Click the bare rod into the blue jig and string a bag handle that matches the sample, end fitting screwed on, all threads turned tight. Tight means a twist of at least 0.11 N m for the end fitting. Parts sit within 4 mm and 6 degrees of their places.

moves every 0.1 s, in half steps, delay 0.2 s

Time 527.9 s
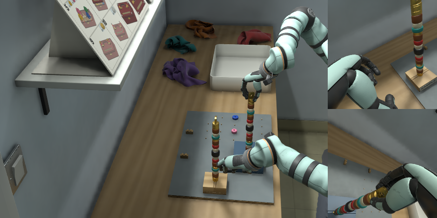C532 R562720611500600500417499556017t514525604i518554605m503554605e612673667 L541743541507591542598500482029t513489591i513432591m505463562e618711472

R505498503498390500500
R504496501498390500500e464608576
R504496501500390500500
R503498504500390500500
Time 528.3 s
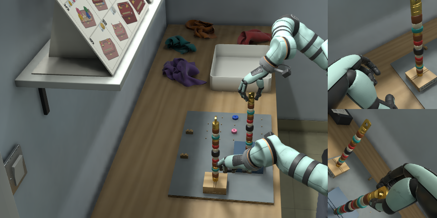C532 R563720611500600500403500477021t513523604i518556605m503556605e605692687 L541743541507591542598500482029t513489591i513432591m505463562e618711472

R503496504498390500500i500499500
R503496504498390500500
R505498503498392500500e467566476
R502498502498410500500
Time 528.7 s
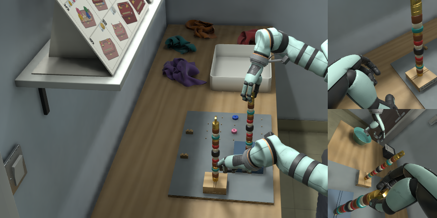C532 R563719611499600501450501413021t513522604i518555605m503556605e599710691 L541743541507591542598500482029t513489591i513432591m505463562e618711472

R502498502500434500500t500499500i500501500m500501500
R504498501500462500500
R504496501
hold
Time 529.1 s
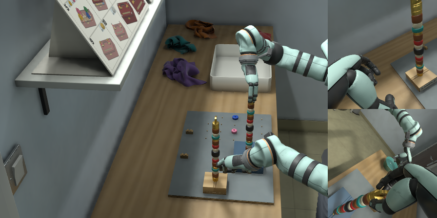C532 R563720611499600500499500400022t513522604i518556605m503557605e595715685 L540743541508591542598500482029t513489591i513432591m505463562e618711472

hold
Rt500503500i500499501m500498501
Ri500501500m500501500
Rt501507499i500497500m500499500
Rt501511497i500494498m500497499
Rt501513496i500492498m500496499
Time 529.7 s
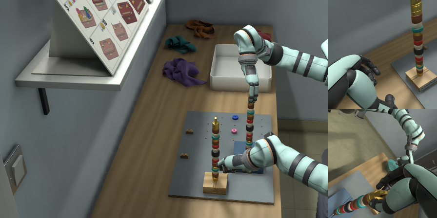C532 R563720611499600500500500400021t513523605i518556605m503557605e594715685 L540743541508591542598500482029t513489591i513432591m505463562e618711472

hold
R502498500500502500500t501512496i499494498m500497499
R502496500500516500500
R502496500500534500500
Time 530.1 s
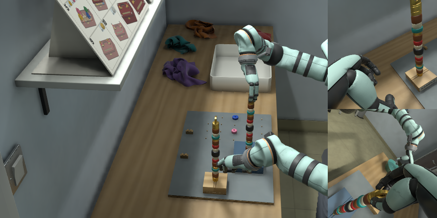C532 R563720612499600500499500400016t513526604i518553605m503555604e595715685 L541743541508591542598500482029t513489591i513432591m505463562e618711472

R502498500500552500500
R502498500498568500500
R502496498498574500500
R500496500500574500500e519464513
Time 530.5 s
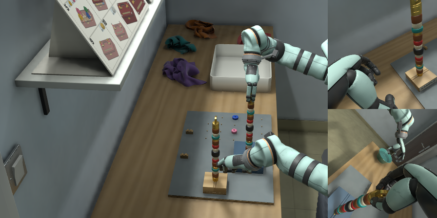C532 R563720611500600500462500407015t513526604i517553604m503554604e598712690 L541743541508591542598500482029t513489591i513432591m505463562e618711472

R500496500500576500500
R500496500498576500500
R500498500498576500500
R500498500500576500500
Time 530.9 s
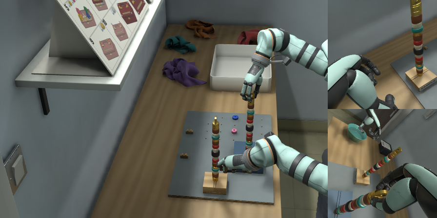C532 R563720611500600500422500437015t513526604i517553604m503554604e601704692 L541743541508591542598500482029t513489591i513432591m505463562e618711472

R500496500500574500500
R498496502500574500500
R500498502500576500500
R500498502500576502500
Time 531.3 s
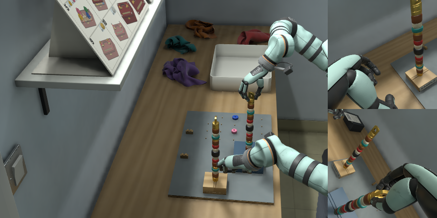C532 R562720611500600500401500489015t513526604i517553604m503554604e606690686 L541743541508591542598500482029t513489591i513432591m505463562e618711472

R501496504500576502500e517448432
R501496504500574500500
R501496504500562500500
R501496504500544502500
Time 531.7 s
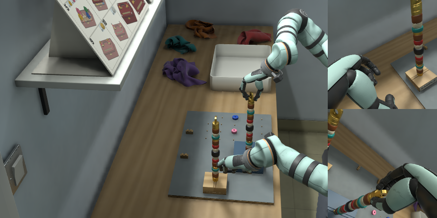C532 R562720611500600500411500545015t513526604i517553604m503554604e610677673 L541743541508591542598500482029t513489591i513432591m505463562e618711472

R503496504500524502500t500512497
hold
hold
hold
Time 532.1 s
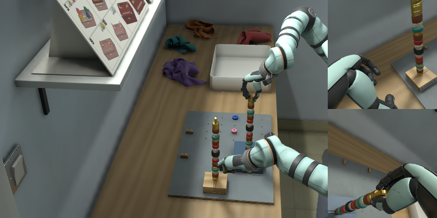C532 R562719611499600500427499568016t513526604i517553604m503554604e614670662 L540743541508591542598500482029t513489591i513432591m505463562e618711472

R503498504500500500500
hold
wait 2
R503496504498490500500t500510497i500495499
R502498502498474500500t500504499i500498500m500499500
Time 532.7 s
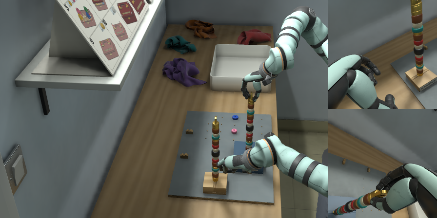C532 R562720611499600501427499569016t513526604i517553604m503554604e614670662 L541743541508591542598500482029t513489591i513432591m505463562e618711472

R502500502500444500500t500499500i500501500m500501500
R504498501500414500500
R505498503500400500500t499498500i500502500m500502500
R505498503500396500500t499498500i500502500m500502500e464594588
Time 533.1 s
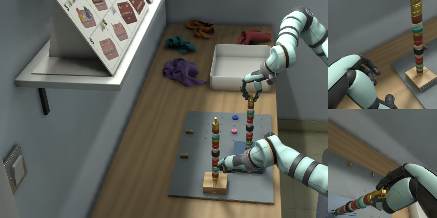C532 R562720611499600500415499552017t513525604i517554605m503555605e612673668 L541743541507591542598500482029t513489591i513432591m505463562e618711472

R504496501500396500500
R502496502498396500500
R504496501498396500500t500498500i500499500
R505496503498396500500i500499500
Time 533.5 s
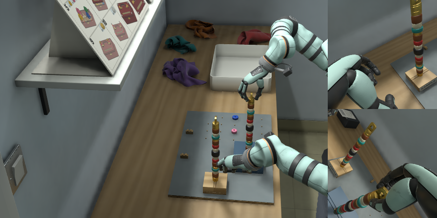C532 R563720611500600501405500470021t513523604i517556605m503557605e604695689 L540743541507591542598500482029t513489591i513432591m505463562e618711472

R503496506498396500500i500500501e467584500
R501496506498398500500i500502500m500501500
R501498504498398500500i500502500
R503496504498402500500
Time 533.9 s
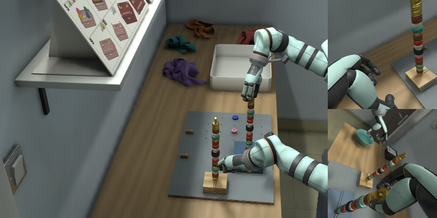C532 R563720611500600501452501412023t513521604i517556605m503557605e598711690 L541743541507591542598500482029t513489591i513432591m505463562e618711472

R503496504498416500500t500499500i500501500
R502496502498438502500
R502496502498466502500
hold
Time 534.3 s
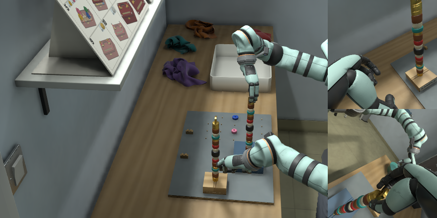C532 R563720611500600500518500402025t513521604i517558605m503558605e593715681 L540743541508591542598500482029t513489591i513432591m505463562e618711472

hold
Rt500502500i500499500m500498500
Rt500505500i500497500m500496500
hold
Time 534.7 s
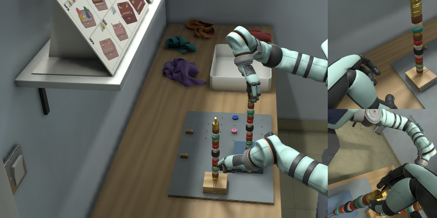C532 R563719611499600500527500404025t513520604i517558605m503558605e593715680 L541743541507591542598500482029t513489591i513432591m505463562e618711472

Rt500501500i500497500
Rt500502499i501500500m500501500
R504498501t501507498i500498499m501500500
Rt501512496i500495498m501498499
Rt501512497i500494498
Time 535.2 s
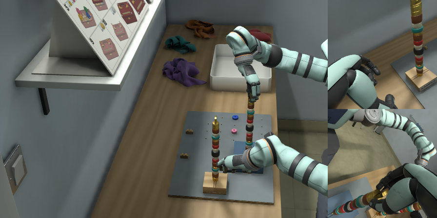C532 R563720611499600500527500404020t513523604i518555605m503555605e593715680 L540743541508591542598500482029t513489591i513432591m505463562e618711472

R504496501500502500500t501512497m500497499
R504496499500516500500
R504496499500536500500i499494499
R504496499500558500500t501512497
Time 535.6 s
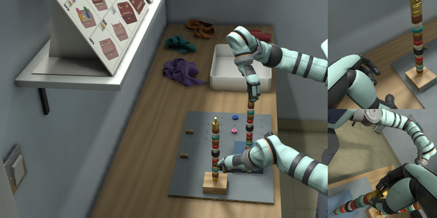C532 R563720612499600500522500402016t513525604i518553604m504554604e593715682 L540743541508591542598500482029t513489591i513432591m505463562e618711472

R502496500500574500500t501511497i499496499
R502496500500580500500t501512496i500495498m500497499
R502496500498580500500e522476528
R500498500498580500500i500494498m500496499
